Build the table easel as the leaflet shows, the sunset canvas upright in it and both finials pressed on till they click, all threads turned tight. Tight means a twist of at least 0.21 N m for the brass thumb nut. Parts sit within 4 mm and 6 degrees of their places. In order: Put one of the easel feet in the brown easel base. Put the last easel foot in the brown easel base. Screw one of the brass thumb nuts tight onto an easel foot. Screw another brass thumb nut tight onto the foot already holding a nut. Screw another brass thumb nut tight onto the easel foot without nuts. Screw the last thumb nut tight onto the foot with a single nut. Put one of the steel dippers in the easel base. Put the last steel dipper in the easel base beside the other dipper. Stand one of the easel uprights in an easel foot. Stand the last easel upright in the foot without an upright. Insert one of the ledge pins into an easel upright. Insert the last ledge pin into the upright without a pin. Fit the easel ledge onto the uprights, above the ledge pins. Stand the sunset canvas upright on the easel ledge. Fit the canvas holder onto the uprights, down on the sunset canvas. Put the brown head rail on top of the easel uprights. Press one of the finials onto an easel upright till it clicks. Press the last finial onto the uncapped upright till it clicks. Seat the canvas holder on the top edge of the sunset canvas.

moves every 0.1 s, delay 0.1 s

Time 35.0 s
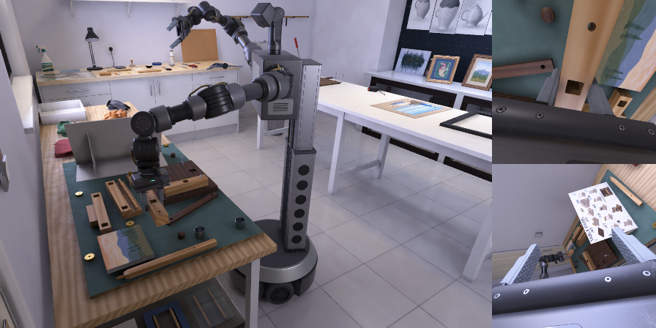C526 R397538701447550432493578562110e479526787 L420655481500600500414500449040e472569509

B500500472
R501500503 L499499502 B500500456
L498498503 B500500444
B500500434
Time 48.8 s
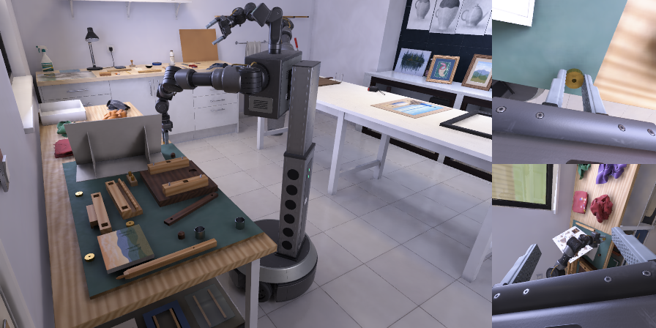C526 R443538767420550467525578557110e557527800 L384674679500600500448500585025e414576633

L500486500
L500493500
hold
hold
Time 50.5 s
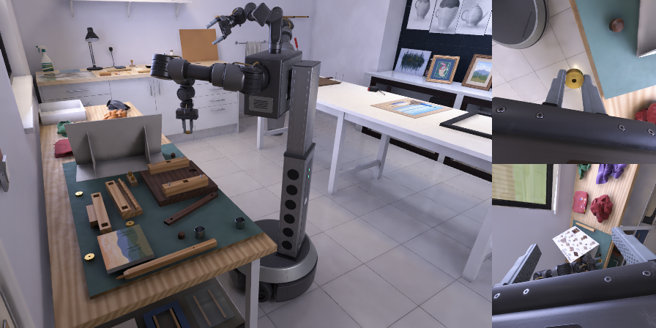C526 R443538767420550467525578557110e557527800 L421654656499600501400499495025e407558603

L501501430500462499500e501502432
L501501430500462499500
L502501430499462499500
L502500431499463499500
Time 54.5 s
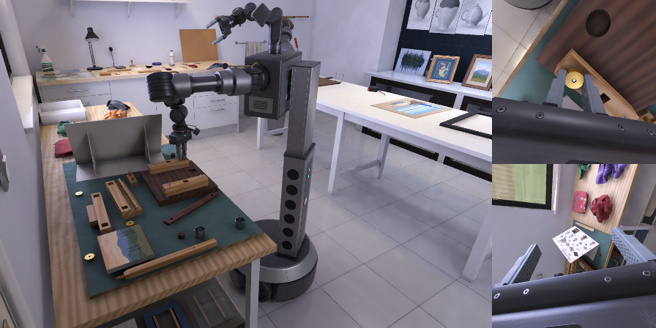C526 R443538767420550467525578557110e557527800 L422664603500600500451500413025e419567549

L500500500500547500500
L500500500500562500500
L500500500500563500500e500499499
L500500499500563500500
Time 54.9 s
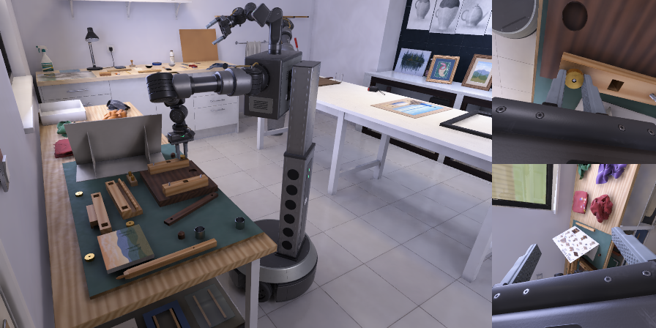C526 R443538767420550467525578557110e557527800 L422664603500600500407500463025e419567548

L500500499500564501500e500497500
L500500499500564501500
L500500499500564501500
L499500499500563501500e500497499
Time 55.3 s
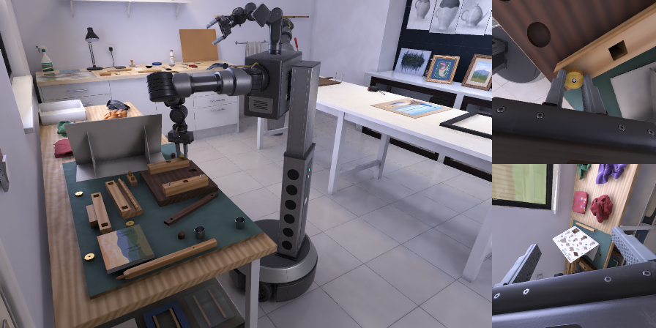C526 R443538767420550467525578557110e557527800 L423664603500600500406500534025e419567549

L499500499500564501500
L499500500500564501500
L499500500500564501500
L499500500501563501500e501498498
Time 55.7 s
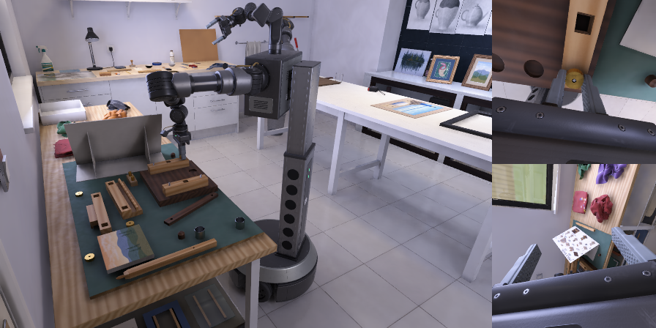C526 R443538767420550467525578557110e557527800 L423664603501600500472500596025e419567549

L499500500501564501500
L499500500501564501500
L499500500501564501500
L499500501501564501500e500499501
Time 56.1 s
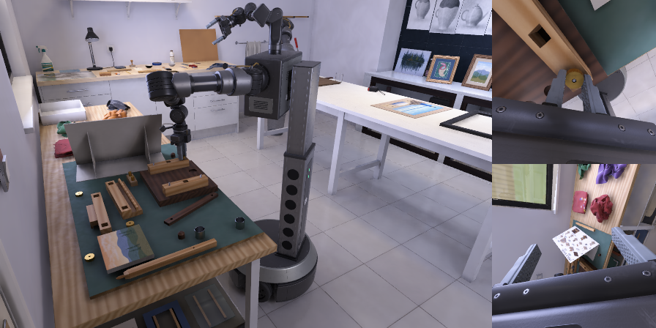C526 R443538767420550467525578557110e557527800 L423664602500600500552500585025e419567549

L499500501501564501500
L499500501501564501500
L499500501501564500500
L499500501501565500500e500497501
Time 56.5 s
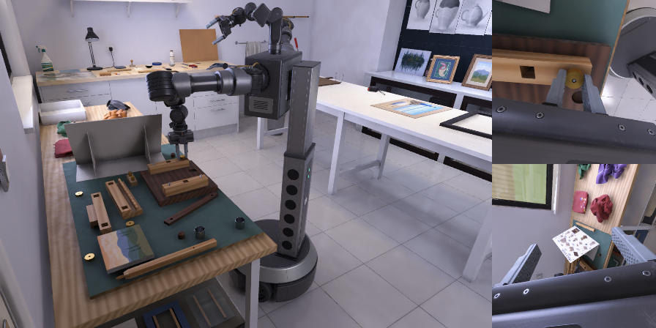C526 R443538767420550467525578557110e557527800 L423664602500600500598500518025e419566549

L500500501501564501500
L500500501501564501500
L500500501501564500500
L500500501500564500500
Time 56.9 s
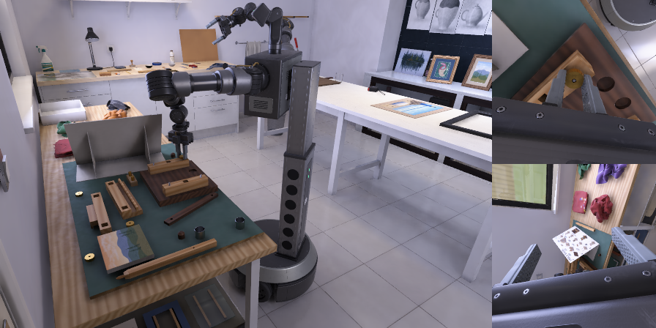C526 R443538767420550467526578557110e557527800 L422664602500600500579500439025e419566549

L500500501500560500500e499499502
L500500501501541500500
L500500501501519500500
hold
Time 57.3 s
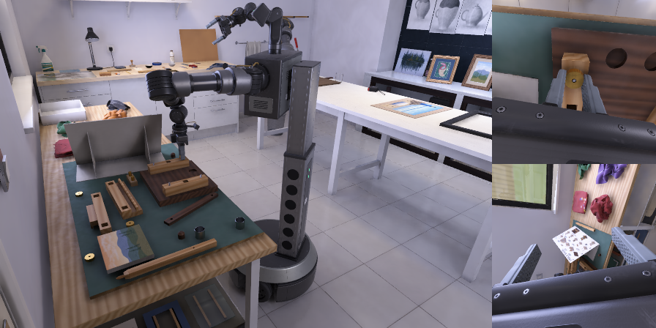C526 R443538767420550467525578557110e557527800 L422664602500600500534500406025e419566549

hold
hold
L501500501500500500510
hold
hold
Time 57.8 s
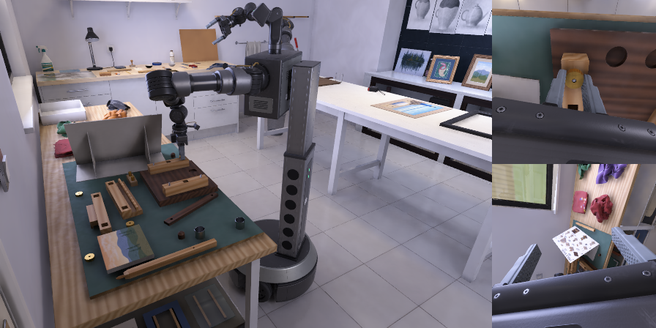C526 R443538767420550467525578557110e557527800 L422664602500600500534500406025e419566549

L500500500
L500500499500488500500
L500500499500467500500
L500500499500449500500e501500498
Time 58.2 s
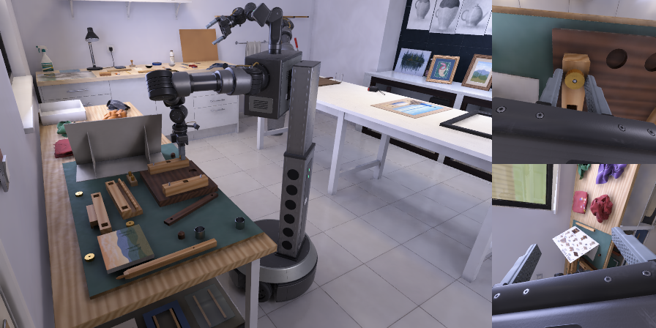C526 R443538767420550467525578557110e557527800 L422664603500600500542500409035e419566549

L500500500500441500500
L500500500500440500500
L501500500500440500500e500498500
L500500500500440500500
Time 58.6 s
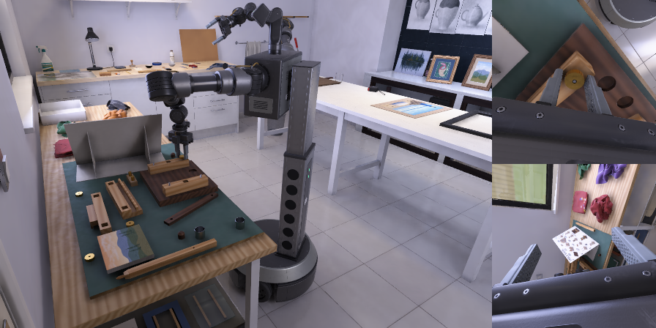C526 R443538767420550467525578557110e557527800 L422664602500600500596500472035e419566549

L500499500500440500500
L500500500500439500500
L500500500500440500500
Re501500500 L500500500500440500500e500500500
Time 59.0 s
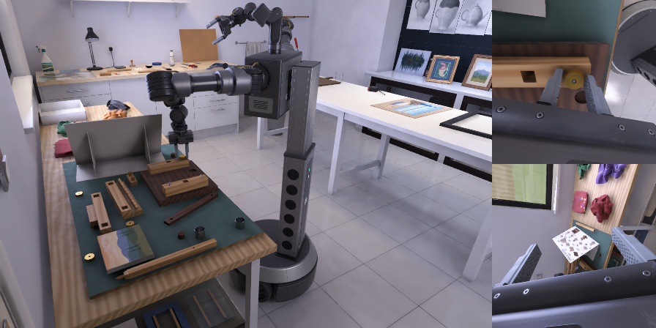C526 R443538767420550467525578557110e557527800 L422664602500600500592500539035e419566549

L500500500500440500500
L500500500500440500500
Re501500500 L500500500500440500500e500500500
L500500500500440500500
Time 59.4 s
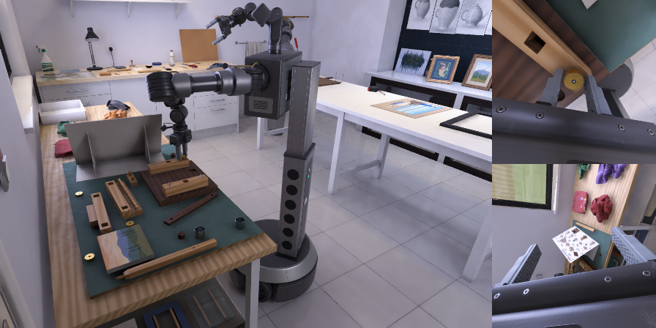C526 R443538767420550467526578557110e557527800 L422664602500600500528500596035e419567549

L500500500500440500500
Re501500500 L500500500500440499500e500500500
L500500500500439499500
L500499500500440500500
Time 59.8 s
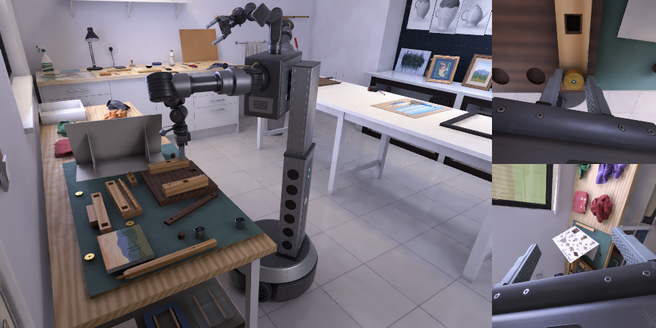C526 R443538767420550467525578557110e557527800 L422664603500600500452500587035e419567549

Re500500500 L500499500500440500500e500500500
L500500500500439500500
L500500500500439500500
L501500500500440500500e500500501
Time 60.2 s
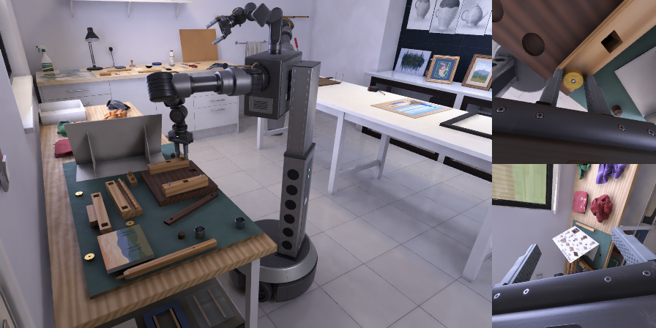C526 R443538767420550467525578557110e557527800 L422664603500600500407500536035e419567549

L500500500500440500500
L500500500500440499500
L500500500500440499500e500500500
L501500500500440500500
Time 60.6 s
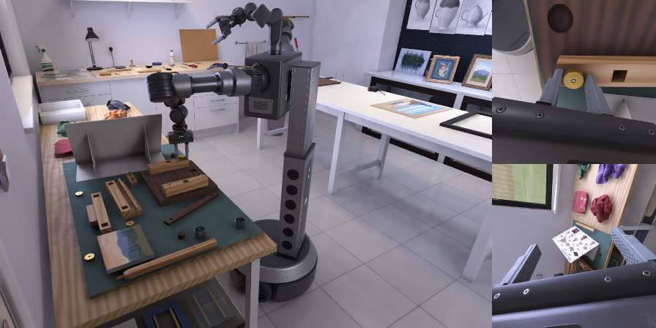C526 R443538767420550467525578557110e557527800 L422664602500600500413500451035e419567549

L500500500500440500500
L500500500500452500482
L500500500500472500500
L500500500500490500500
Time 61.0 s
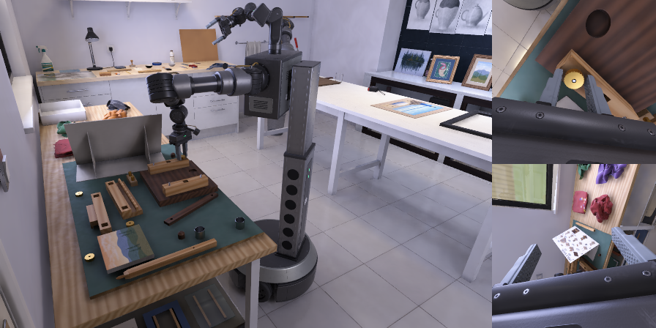C526 R443538767420550467526578557110e557527800 L422664603500600500458500409035e419568548

hold
hold
hold
hold
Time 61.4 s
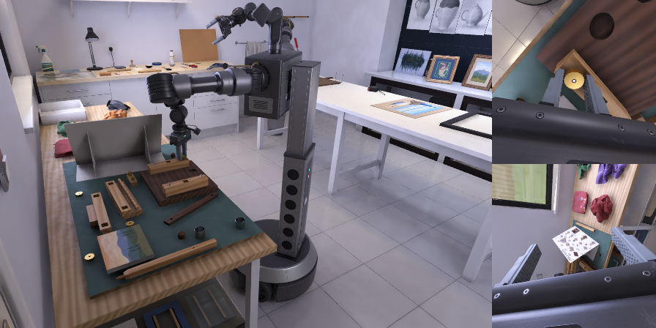C526 R443538767420550467525578557110e557527800 L422664603500600500459500409025e419568548

hold
L500500500500512500500e500497499
L500500500500533500500
L500500500500551500500
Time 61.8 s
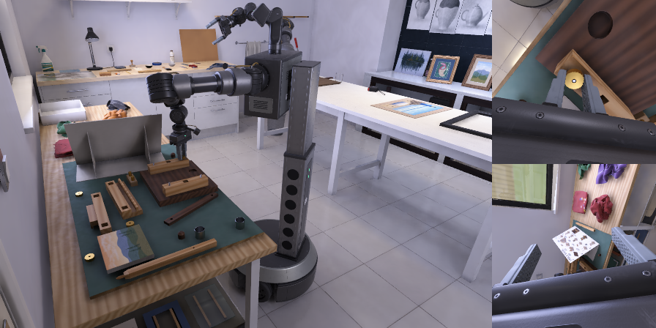C526 R443538767420550467525578557110e557527800 L422664603500600500451500413025e419568548

L500500500500558500500e500499499
L500500500500559501500
L500500500500560501500e500498499
L500500500500560500500
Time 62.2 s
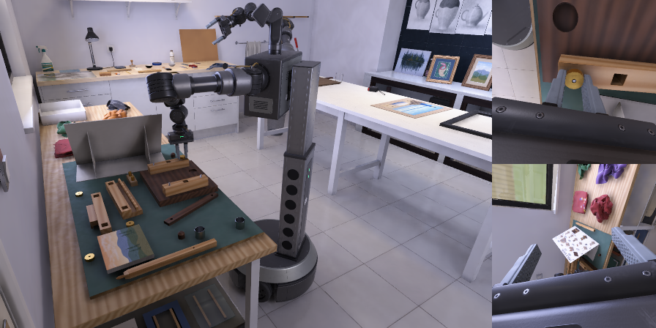C526 R443538767420550467525578557110e557527800 L422664603500600500402500479025e419567549

L500500500500560500500e499497501
L500500500500560501500
L500500500500561501500
L499500500500561500500
